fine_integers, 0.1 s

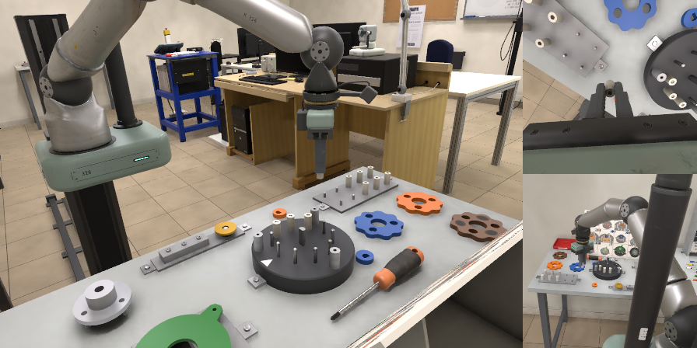R 578 352 111, 0 0 -100, 70 -72 0, 13. Base. Camera 1055 -118 389, -76 51 -40, 58 81 -6
57835,35167,11103,29109,11788,-26,1273,0,0,0

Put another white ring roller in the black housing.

60008,29405,11077,29103,11769,-50,0,-14,-3,1
